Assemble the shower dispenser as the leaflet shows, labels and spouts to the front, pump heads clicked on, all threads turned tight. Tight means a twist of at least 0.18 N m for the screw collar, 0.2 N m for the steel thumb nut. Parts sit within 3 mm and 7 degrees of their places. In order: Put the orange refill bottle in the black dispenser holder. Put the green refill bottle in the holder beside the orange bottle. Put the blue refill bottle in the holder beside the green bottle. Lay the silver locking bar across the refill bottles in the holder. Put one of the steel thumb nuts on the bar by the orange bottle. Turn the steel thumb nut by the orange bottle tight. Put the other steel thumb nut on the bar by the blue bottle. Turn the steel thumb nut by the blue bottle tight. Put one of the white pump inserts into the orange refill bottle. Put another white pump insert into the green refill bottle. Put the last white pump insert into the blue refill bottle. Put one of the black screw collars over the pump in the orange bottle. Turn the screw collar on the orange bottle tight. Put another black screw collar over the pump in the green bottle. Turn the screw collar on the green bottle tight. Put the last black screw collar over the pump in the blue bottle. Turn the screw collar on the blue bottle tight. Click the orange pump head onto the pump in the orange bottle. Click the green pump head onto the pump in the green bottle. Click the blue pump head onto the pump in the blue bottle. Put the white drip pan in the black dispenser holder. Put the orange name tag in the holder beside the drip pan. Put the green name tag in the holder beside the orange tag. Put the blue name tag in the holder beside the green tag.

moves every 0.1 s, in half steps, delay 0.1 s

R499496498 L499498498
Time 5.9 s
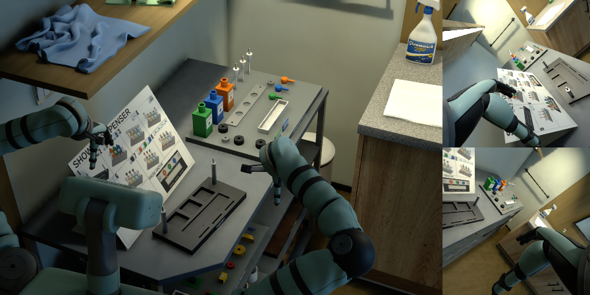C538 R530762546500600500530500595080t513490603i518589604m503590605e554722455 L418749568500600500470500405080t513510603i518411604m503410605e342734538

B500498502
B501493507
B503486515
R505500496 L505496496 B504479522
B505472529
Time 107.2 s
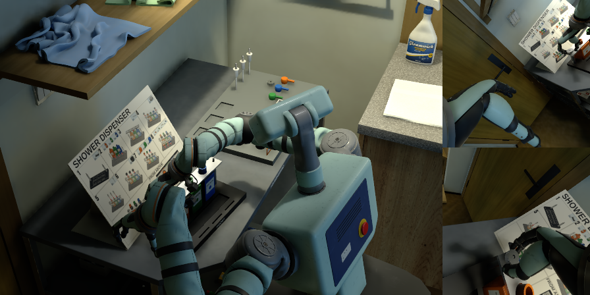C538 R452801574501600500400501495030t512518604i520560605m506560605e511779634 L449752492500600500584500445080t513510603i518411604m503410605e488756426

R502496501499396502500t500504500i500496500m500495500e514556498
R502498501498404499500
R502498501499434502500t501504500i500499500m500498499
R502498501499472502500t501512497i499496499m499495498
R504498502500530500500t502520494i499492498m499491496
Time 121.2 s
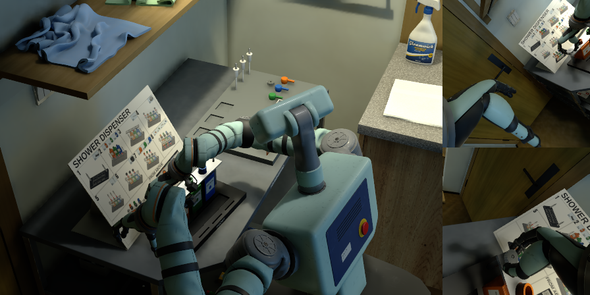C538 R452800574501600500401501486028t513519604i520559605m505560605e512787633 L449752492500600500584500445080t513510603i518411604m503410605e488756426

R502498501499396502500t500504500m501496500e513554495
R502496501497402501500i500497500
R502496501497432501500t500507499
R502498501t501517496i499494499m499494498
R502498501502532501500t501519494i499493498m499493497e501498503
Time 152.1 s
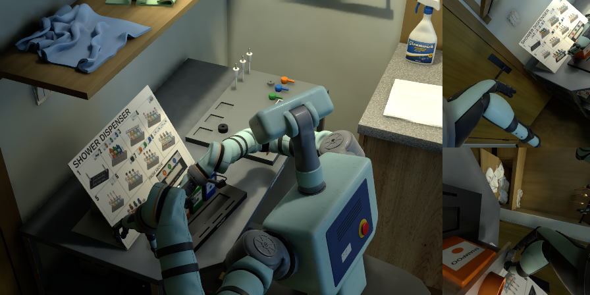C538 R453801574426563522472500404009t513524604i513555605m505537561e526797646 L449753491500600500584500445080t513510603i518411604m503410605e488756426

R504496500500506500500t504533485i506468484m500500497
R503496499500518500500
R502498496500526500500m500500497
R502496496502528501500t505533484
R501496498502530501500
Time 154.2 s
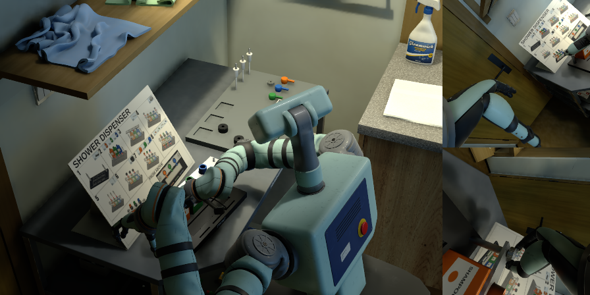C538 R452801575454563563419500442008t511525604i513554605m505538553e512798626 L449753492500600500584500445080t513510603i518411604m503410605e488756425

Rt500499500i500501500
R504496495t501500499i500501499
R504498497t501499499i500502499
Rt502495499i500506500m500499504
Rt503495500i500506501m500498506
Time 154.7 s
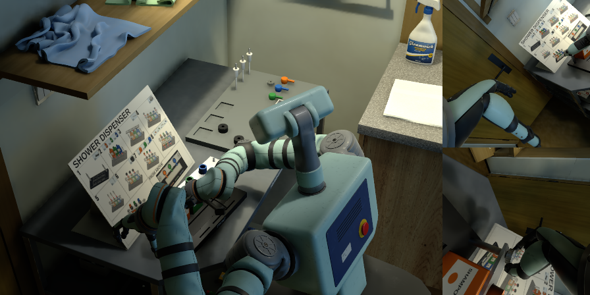C538 R452801574455563563419500442015t510521604i513558604m505538553e511798625 L449753491500600500584500445080t513510603i518411604m503410605e488756426

Rt502496501i500503501m500498506
Rt501499501m500500505
Rm500501504
hold
hold
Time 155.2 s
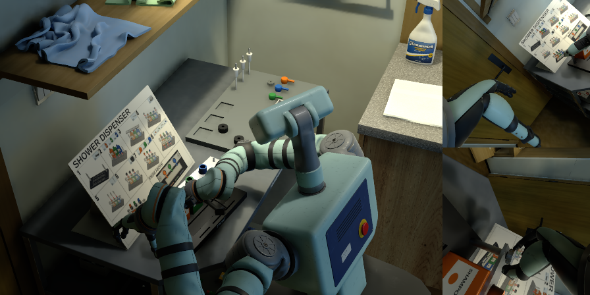C538 R452801574455563563419500442020t513516604i513562605m505537561e511798625 L449753492500600500584500445080t513510603i518411604m503410605e488756426

Rm500500501
R504496500500498500500t500501500
R507496499500486500500t500505499i500495499m500500499
R512498499500472500500t500501500i500500501m500500501
R511498501500466500500i500500501
R510496503500466500500i500501500m500500501
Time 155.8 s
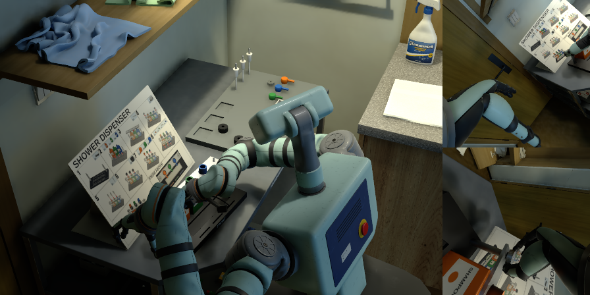C538 R453801573448563558425500433016t513519604i513560605m505537562e513797629 L449753491500600500584500445080t513510603i518411604m503410605e488756426

R507496503500466500500
R505496504498464499500
R505496504498464499500
R506498505499466502500
R504498506499466502500
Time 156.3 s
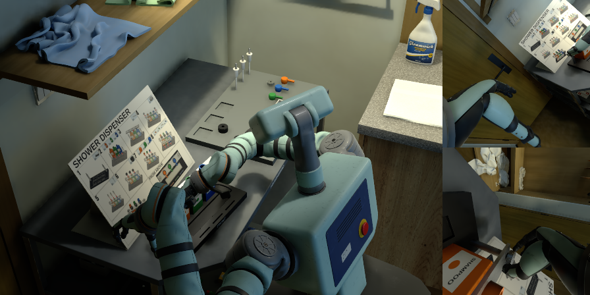C538 R454801573431563536454500411018t512518604i513561605m505537563e522796642 L449753492500600500584500445080t513510603i518411604m503410605e488756426

R504496506500468500500
R503496504500480500500
hold
hold
hold
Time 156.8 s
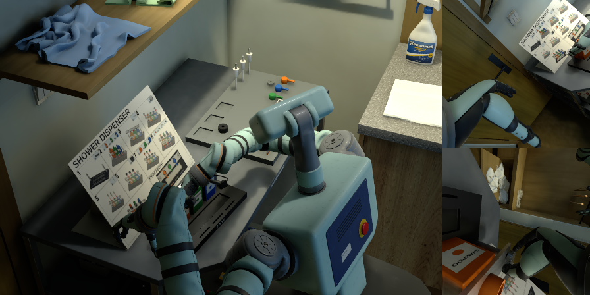C538 R454801574425563522472500404018t512518604i513561605m505537563e526796646 L449753492500600500584500445080t513510603i518411604m503410605e488756426

hold
R504496502498500499500
Rt500503500i500498500
Rt500508500i500493500
Rt500507500i500493500
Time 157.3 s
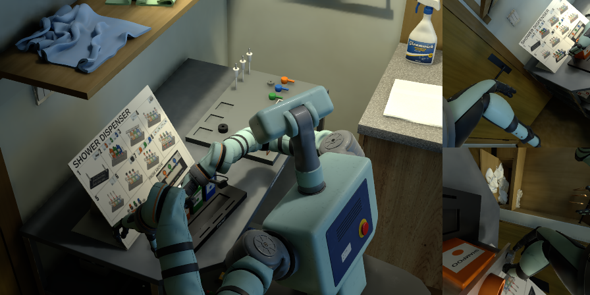C538 R454801574426563522472500404014t513521604i513558605m505537563e526796646 L449753492500600500584500445080t513510603i518411604m503410605e488756426

Rt501509498i501491498m500500499
Rt502520493i503480493m500500497
Rt504532485i505470485
R503498499500502500500t504532484i505469484m500500497
R502498496500514500500t504533484i506468483m500500497
R503498495500526500500
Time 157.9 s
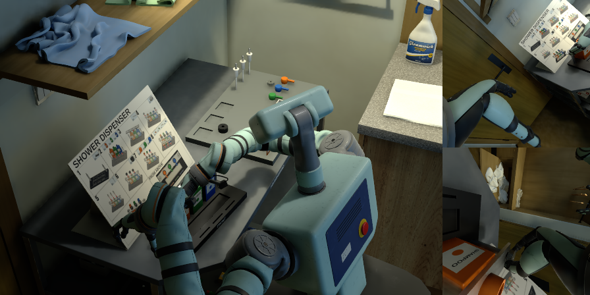C538 R454801574427563525467500406008t512525604i514555605m505537559e525796645 L449752492500600500584500445080t513510603i518411604m503410605e488756426

R501498494500532500500i505469484m500500497
R500496496500534500500
R502496496502534501500
R500496496502534501500t507535483i505471485m500500498
R499496497500534500500
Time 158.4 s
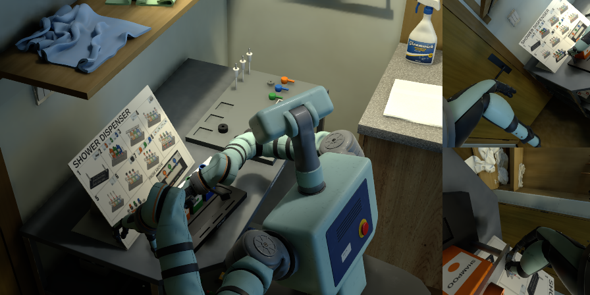C538 R454801573438564546441500420007t513525604i514552604m506537555e517796637 L449752491500600500584500445080t513510603i518411604m503410605e488756426

R497498501500532500500
R496498503502520501500t504532484i505472486m500501498
R497498505502508501500
hold
hold
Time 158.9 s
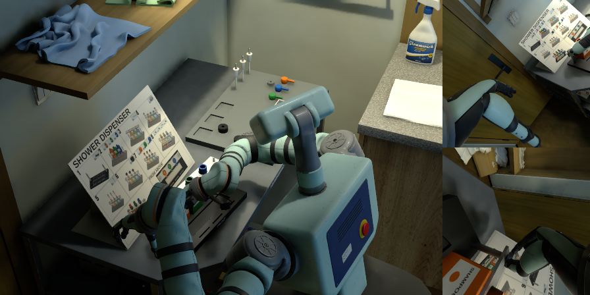C538 R454801572445563555429500429006t513526604i513552604m506538553e514796631 L449752491500600500584500445080t513510603i518411604m503410605e488756426

Rt503524490i504478490
Rt501509498i501492498
Rt500499500i500501500
Rt500499500
Rt500499500i500502500
Rt500498500i500502500
Rt500493499i500506500m500500502
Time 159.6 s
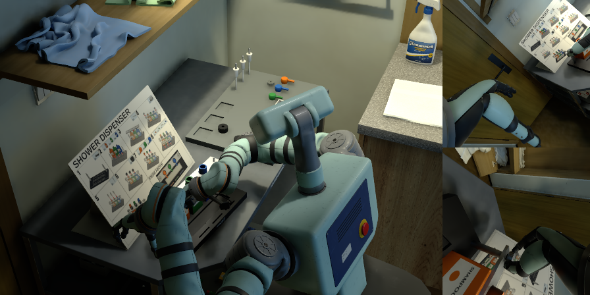C538 R454801573445563555429500430010t513523604i513555605m506538553e514796631 L449753492500600500584500445080t513510603i518411604m503410605e488756426

R501496503t500492500i500508501m500499505
Rt500495500i500508500m500498506
Ri500503501m500499506
Ri500499500m500500505
hold
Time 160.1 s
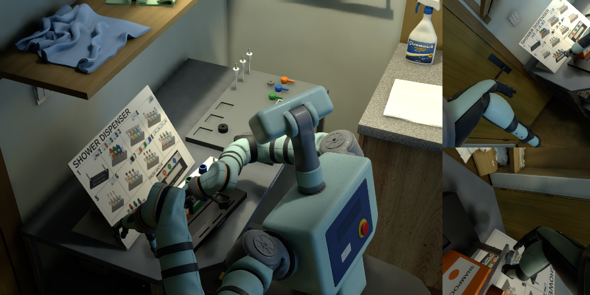C538 R453801573445563555429500430021t513517604i513564605m506536560e514796632 L449753492500600500584500445080t513510603i518411604m503410605e488756426

hold
R503498504500486500500t500501500i500499500
R504498506500472500500t500507499i500493499m500500499
R504496506500468500500t500502500i500498500m499500500
R505498504500468500500t500508499i501493499m500500499
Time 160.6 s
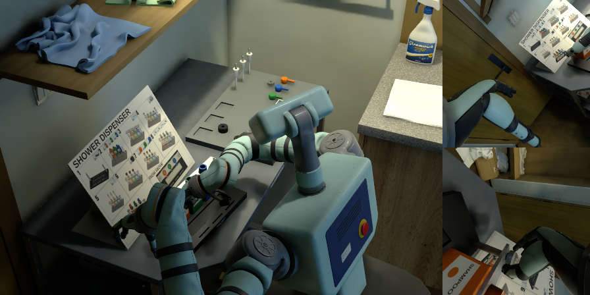C538 R453801574439563548439500421015t513520604i513559605m506536562e518795637 L449753492500600500584500445080t513510603i518411604m503410605e488756426

R505498504500466500500t499497501i499503501m500500501
R505496504499466502500
R505496504499468502500
R505498504498470499500i500501500
R503498504498480499500
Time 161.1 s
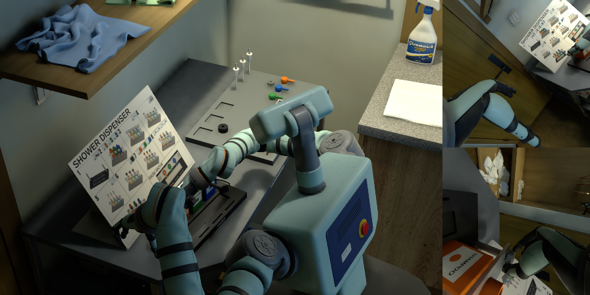C538 R453801574427563529463500407018t513518605i512561606m505536562e524795645 L449753492500600500584500445080t513510603i518411604m503410605e488756426

hold
hold
R503496499
R500494500t500504500i500496500
R500496500502500501500t500509500i500491500
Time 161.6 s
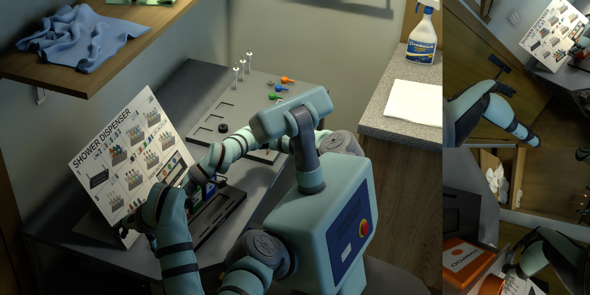C538 R453801574425563522472500404018t513517605i513561606m505536562e526794647 L449753491500600500584500445080t513510603i518411604m503410605e488756426

Rt500505499i500496499
Rt501515496i502486496m500500498
Rt503527489i504476489m500500497
R504496500t504534484i506469484
R504496500500502500500m500500497
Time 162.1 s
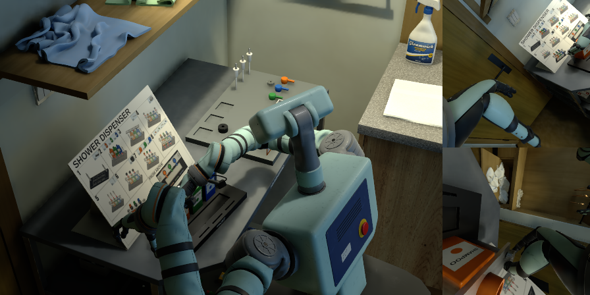C538 R453801574425563522472500404009t513523604i516554605m505536560e525794647 L449753492500600500584500445080t513510603i518411604m503410605e488756426

R504498497500514500500i503469484m500500497
R503496495500526500500
R503496495500532500500m500500497
R502496496500532500500
R504494497500520500500t507534484m500500498
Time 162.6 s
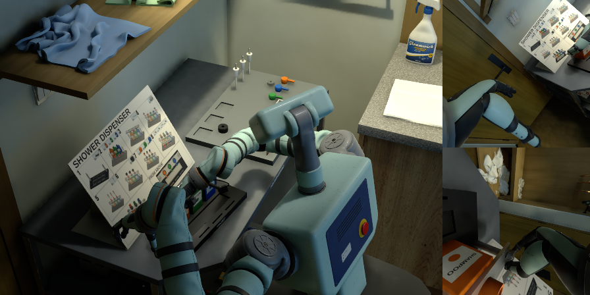C538 R453801574431563536454500411009t510523604i514553605m505537556e521794641 L449753492500600500584500445080t513510603i518411604m503410605e488756426

R503494499i505471485m500500498
hold
hold
R503496499502516501500m500501499
R503494499502528501500
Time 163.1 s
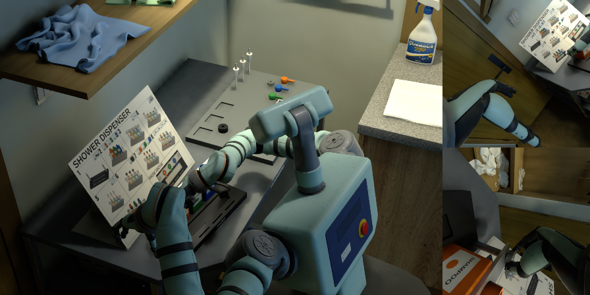C538 R453801574434563540448500414009t510523604i513553604m506537554e519794639 L449753492500600500584500445080t513510603i518411604m503410605e488756426

R503494499502522501500
Rt510535483i505472486
hold
R504494502500502500500
R504496502500504500500
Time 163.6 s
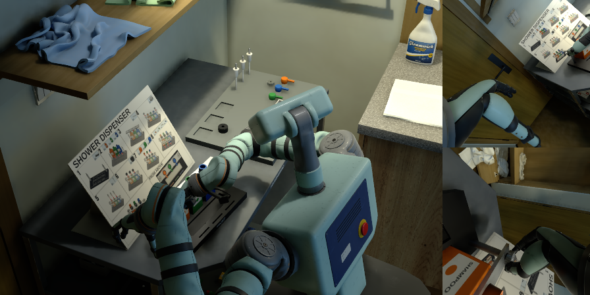C538 R453801573438563548439500421010t510522605i514552604m505538553e517794637 L449753491500600500584500445080t513510603i518411604m503410605e488756426

R502496501500516500500
R503496499500528500500
R503496499502522501500
hold
R498498504500502500500
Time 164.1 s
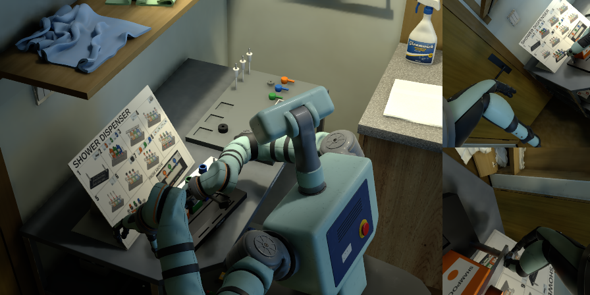C538 R453801573445563555429500430007t515525604i514552604m505538553e514794632 L449752491500600500584500445080t513510603i518411604m503410605e488756426

hold
Rt503524490i503478490
Rt501509498i501492498
Rt500499500i500501500
R500498504t500499500
R500498504t500499500i500502500
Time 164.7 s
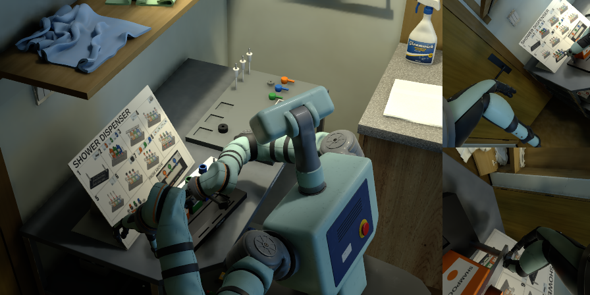C538 R453801573446563556429500430010t515523604i514554605m505538553e514794632 L449753491500600500584500445080t513510603i518411604m503410605e488756426

Rt500499500i500502500
Rt499494499i499505500m500500501
Rt498493500i499507501m500499505
Rt497495500i498508500m500500505
Rt498498500i499503500m500500505
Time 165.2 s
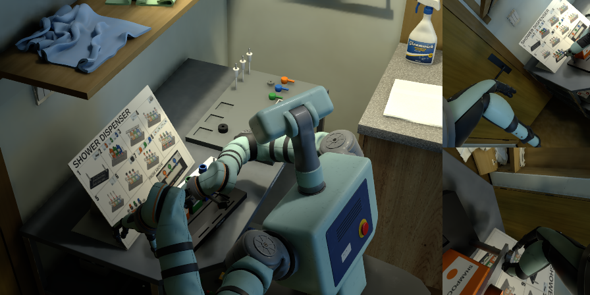C538 R453801574446563556429500430019t515517604i514561605m506537556e514794632 L449753492500600500584500445080t513510603i518411604m503410605e488756426

Rt499500500i500499500m500500505
Ri500498500
hold
hold
R504480500m500500501
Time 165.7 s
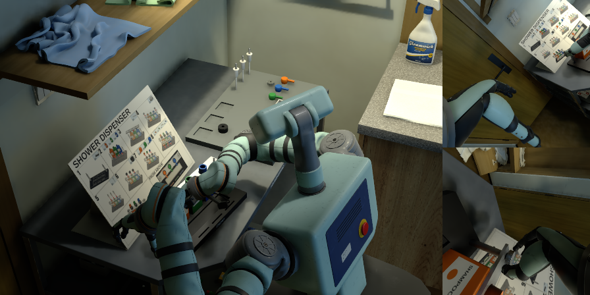C538 R453801573446563556429500430020t513516604i513562605m505537562e514794632 L449753492500600500584500445080t513510603i518411604m503410605e488756426

R504462500
R503458499
R502464501
R502478501
hold
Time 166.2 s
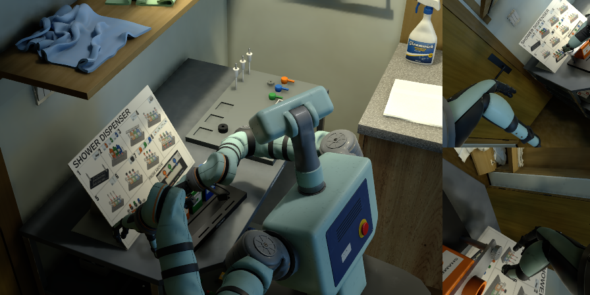C538 R453793573446563556429500430020t513516604i513562605m506537562e512789631 L449753491500600500584500445080t513510603i518411604m503410605e488756426

R504496500
hold
B500499501
B499494505
R504496502 B497483514
B496471525
B494461535
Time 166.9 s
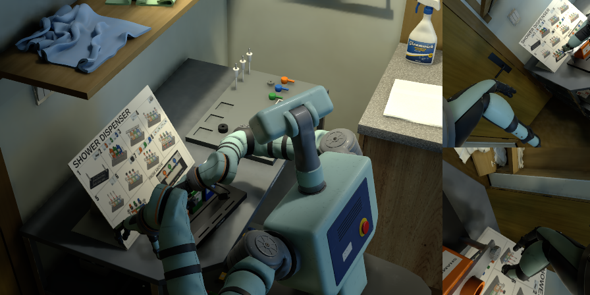C538 R454793573444563554431501428020t513516604i513562605m506537562e512789635 L453753491501600500585500448080t513510603i518411604m503410605e497755428

B493452542
B492445548
B492440553
B492437555
B492437555
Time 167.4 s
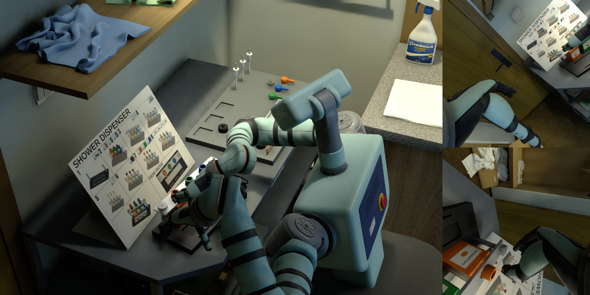C538 R467792576435563543445500417020t513516604i513562605m506537562e513789647 L481753496500600500593500464080t513510603i518411604m503410605e537756441

B492439552
B492444548
B493452542
B494461534
B496471526
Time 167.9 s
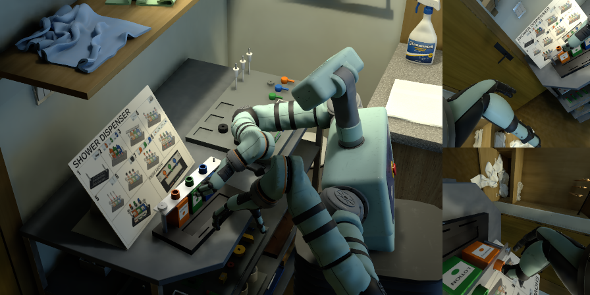C538 R480792583428563530461500408020t513516604i513562605m506537562e512789659 L508752506500600500598500482080t513510603i518411604m503410605e571756460

B497483516
hold
hold
hold
hold
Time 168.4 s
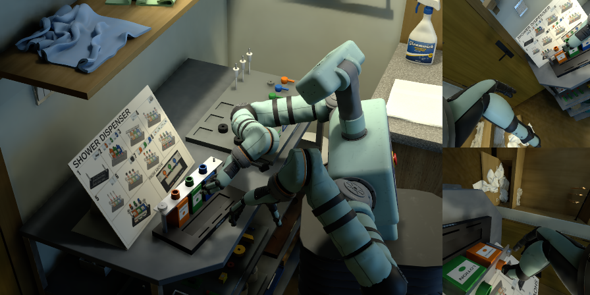C538 R482793583427563528465500406020t513516604i513562605m506537562e511789660 L513753507500600500599500485080t513510603i518411604m503410605e576756464

hold
hold
Rt499499501i500502501m500500501
Rt499492502i501510502m499502513
Rt500483501i503520501m498513531
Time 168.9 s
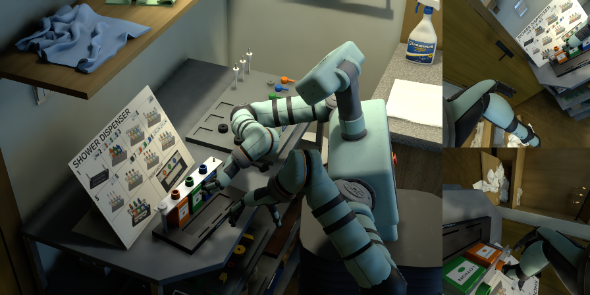C538 R482792583427563528465500406022t513515605i513563606m505537563e511789660 L513752508500600500599500485080t513510603i518411604m503410605e576756464

Rt500478499i505520499m499540539
Rt500481497i505517497m501549528
Ri505508498m502536511
Rm501520501
hold
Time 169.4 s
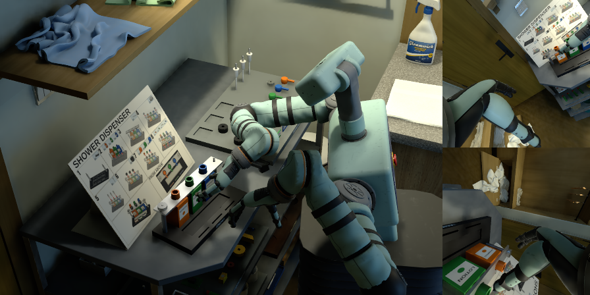C538 R482792583427563528465500406080t512491603i519588605m505584606e511789660 L513753507500600500599500485080t513510603i518411604m503410605e576756464

hold
hold
hold
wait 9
R506496523499502498500t500503501i500499500m500499499
R512494549498502494500t500512502i500493501m500493500
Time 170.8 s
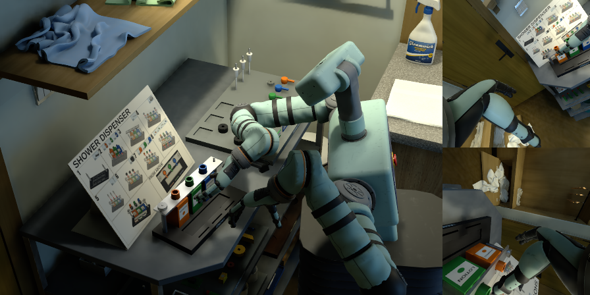C538 R482792585428563528464500407080t512490603i520588605m505589605e511789662 L513753507500600500599500485080t513510603i518411604m503410605e576756464

R517494577497504490500t500517502i500488501m500488500
R519494596494506487500i500487500m500488500
R521492607493506485500t500511500i500489500m500488500
R523492610493506485500t500510500i500489500m500488500
R525494609494508484500t500505500i500495500m500489500e552500597
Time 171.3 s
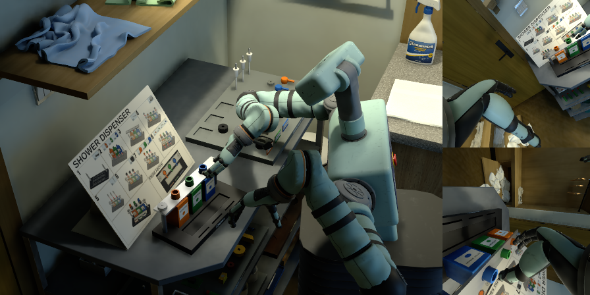C538 R487792610437573526461499408049t512510605i520570606m505572605e519790686 L513753507500600500599500485080t513510603i518411604m503410605e576756464

R525496609494508484500t500504500i500495500m500495500e562502594
R525498609496506485500i500498500e573504595
R527502608494506487500t501512498i499494499m500496499e585506591
R527506608493508485500t500500499i500499500m500499500e597510583
R528510609493508485500t500499500m500499500e605512571
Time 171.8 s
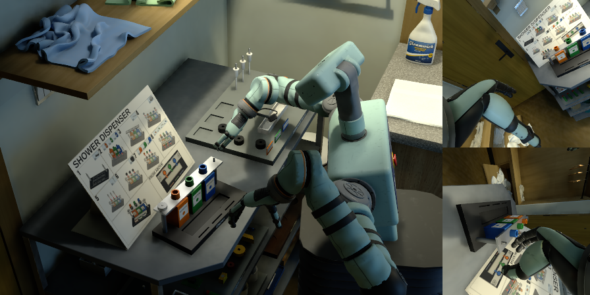C538 R494793640449582525455499411033t513518604i520564605m505564605e540792711 L513753507500600500599500485080t513510603i518411604m503410605e576756464

R529512608493508485500i500501500e611514562
R531514607493506485500e610514549
R531512607494506487500t500499500e607516536
R529512608494508487500e600518524
R531514607493508485500e591518513
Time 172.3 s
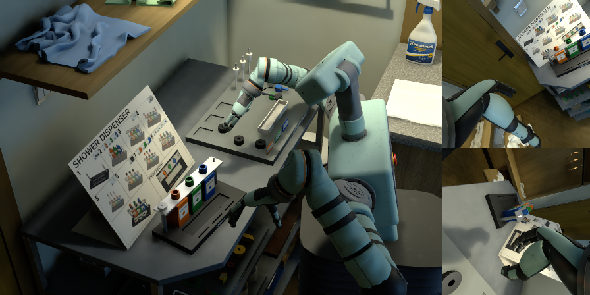C538 R502797669461590521450499413038t512514605i520565605m505565605e570797724 L513752508500600500599500485080t513510603i518411604m503410605e576756464

R532514605493506485500e580518506
R535512606493506485500e569514502
R535514606494508484500e560510500
R535514606494508487500e551504499
R537512604494506487500e544496500
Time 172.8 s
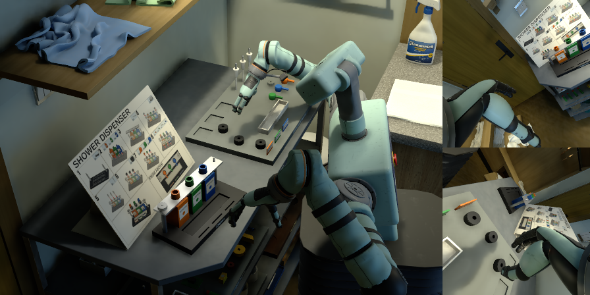C538 R510801695474595516446499416038t512514604i520565605m505565605e587801725 L513752508500600500599500485080t513510603i518411604m503410605e576756464

R537512604493506485500e537492501
R537512604493508485500e530486501
R538514603493508485500e527482504
R541514603491506486500e518478506
R541514603491506486500e514472507
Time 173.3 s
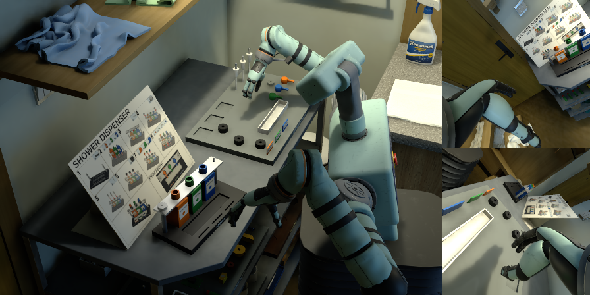C538 R520806723487599508441499419038t512514604i520565605m505565605e597799725 L513752508500600500599500485080t513510603i518411604m503410605e576756464

R541514603494508487500e505468509
R543512602493508488500e495466509
R544512601493506488500e488462510
R545514598497504490500e479462509
R542514592499504493500e469468510
